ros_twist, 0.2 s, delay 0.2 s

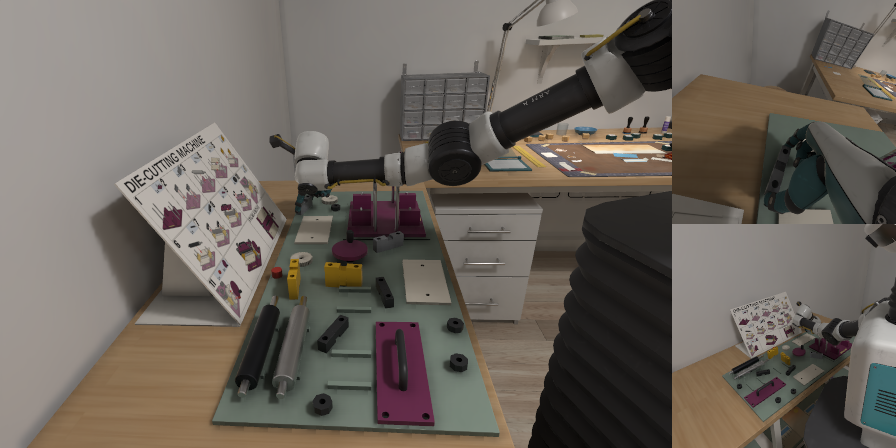R 458 -709 36, 28 -22 -93, -61 -79 0, 44, tips 15 5 124, 15 84 125, 6 44 70, -10 40 62, -21 40 56. Base. Camera 621 288 455, -21 -87 -44, -97 26 -4

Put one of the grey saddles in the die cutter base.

twist: {linear: {x: 0.019, y: 0.094, z: 0.076}, angular: {x: 0.00, y: 0.00, z: 0.51}}
gripper: {position: 0.029}
thumb: {thumb_x: 0.000, thumb_y: 0.000, thumb_z: 0.000}
index: {index_x: 0.000, index_y: 0.000, index_z: 0.000}
middle: {middle_x: 0.000, middle_y: 0.000, middle_z: -0.012}
ring: {ring_x: 0.000, ring_y: 0.000, ring_z: -0.007}
little: {little_x: -0.001, little_y: 0.003, little_z: -0.005}
cmd_vel: {linear: {x: 0.000, y: 0.000}, angular: {z: 0.00}}
